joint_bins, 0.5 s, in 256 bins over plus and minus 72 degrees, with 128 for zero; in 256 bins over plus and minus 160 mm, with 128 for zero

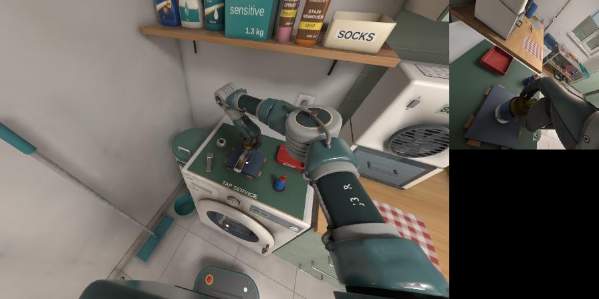R joints 91 -5 -107 45 -90 114 -21, 598 6 133, -1 0 -100, -37 -93 0, 39, tips 16 19 124, 24 74 125, 6 73 125, -10 41 57, -21 41 51. Torso joints 742. Base. Head 12 48. Camera 132 16 602, 65 13 -75, 20 -98 0

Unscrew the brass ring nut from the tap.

140 150 119 188 99 94 76 66 128 126 129 128 129 129 128 130 129 128 130 127 128 129 128 128 128 128 128 128 128
